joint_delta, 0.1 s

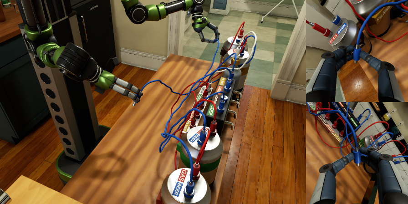R joints 28 -19 130 40 -105 -4, 450 -243 253, 84 24 -48, 53 -54 66, 11, tips 0 -14 142, 12 14 146, -12 14 146. L joints 42 14 87 34 -106 -10, 572 470 185, 79 -10 -60, -52 -63 -58, 10, tips 0 14 142, 12 -14 146, -12 -14 146. Torso joints 746. Base. Camera 760 -804 747, -31 71 -63, 92 40 0

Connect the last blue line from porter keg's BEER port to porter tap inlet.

R376497502599634630489t500525487i500477489m500477488 L516484521632548565490t500474486i500524489m500524489 B500500500
